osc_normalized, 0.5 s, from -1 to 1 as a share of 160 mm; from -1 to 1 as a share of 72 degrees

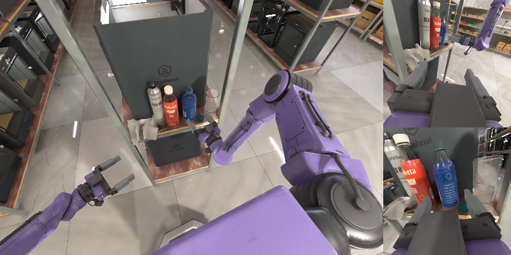R 552 -261 83, 100 6 -1, 6 -100 1, 83. L 450 105 85, 33 -94 -13, -94 -33 0, 94. Camera 116 -30 700, 53 -24 -81, -41 -91 0

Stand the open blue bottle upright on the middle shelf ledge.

[-0.136, -0.012, 0.045, 0.000, 0.000, 0.000, -0.76, 0.000, 0.000, 0.000, 0.000, 0.000, 0.000, -1.00]
